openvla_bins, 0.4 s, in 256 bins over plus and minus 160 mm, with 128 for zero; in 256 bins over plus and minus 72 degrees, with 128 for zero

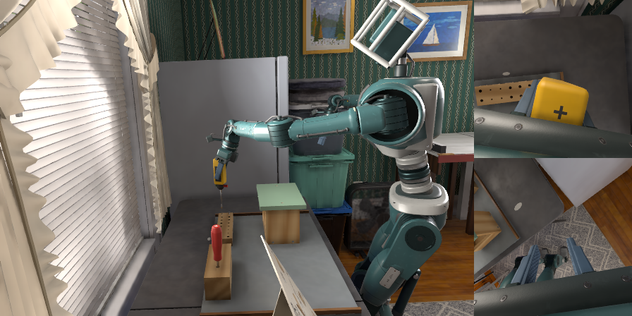R 411 -77 1674, -30 95 11, 38 2 92, 44. L -71 68 1412, -31 89 33, 31 -23 92, 42. Base. Camera 1351, -4 -97 -23

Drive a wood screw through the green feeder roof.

128 128 128 128 128 128 102 128 129 129 128 128 128 74 128 128 128
